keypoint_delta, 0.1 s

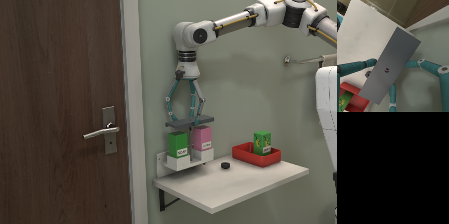R 54 351 1415, -2 100 2, -62 -3 78, 64, tips 0 -45 199, 31 18 199, -30 17 199. Camera 1351, -1 22 98, 100 3 0

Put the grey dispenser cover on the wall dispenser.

R498508500491499511510500487t500518498i494487498m504488498
